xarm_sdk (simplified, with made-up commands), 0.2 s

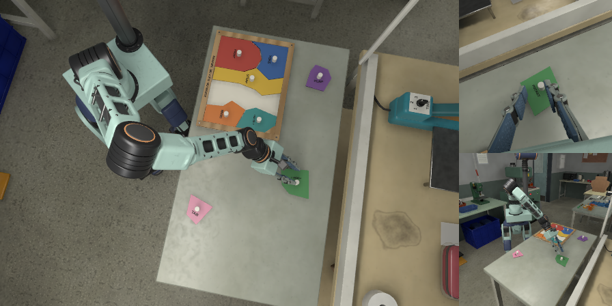R 593 291 75, 60 35 -72, 51 -86 1, 39. Camera 570 21 1164, -15 13 -98, 63 78 1
arm.set_servo_cartesian([593.1, 290.7, 74.7, 179.1, -43.6, 31.4])
arm.set_gripper_position(240)

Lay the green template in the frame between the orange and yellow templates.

arm.set_servo_cartesian([614.7, 292.8, 70.2, 179.5, -44.1, 34.1])
